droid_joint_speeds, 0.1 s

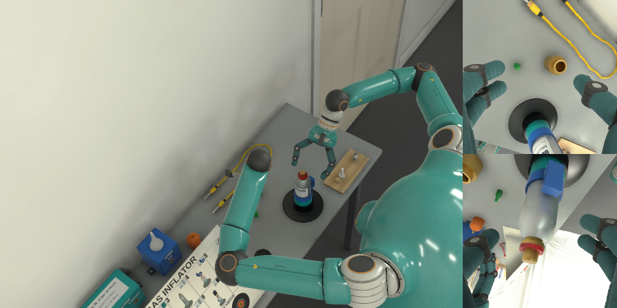R joints 69 68 -44 121 -82 65 45, 422 -91 178, 2 59 -81, -95 -23 -20, 82, tips 0 -51 146, 12 48 147, -12 48 147. L joints 88 48 -54 105 -113 90 15, 544 75 180, 34 -11 -94, 51 -82 28, 69, tips 0 44 146, 12 -43 147, -12 -43 147. Torso joints 440. Base. Camera -132 773 1637, 44 -42 -80, -78 -61 -11

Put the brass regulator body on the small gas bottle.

[-1.16, 0.06, 0.53, -0.39, 1.17, -0.65, -1.08, 0.38, 0.000, 0.033, 0.001, 0.000, 0.000, 0.000, 0.000, 0.000, 0.000, 0.08, -0.71, -0.10, -1.10, 0.06, 0.15, 0.82, 0.45, 0.000, 0.000, 0.000, 0.000, 0.000, 0.000, 0.000, 0.000, 0.000, 0.000, 0.000, 0.000, 0.00]
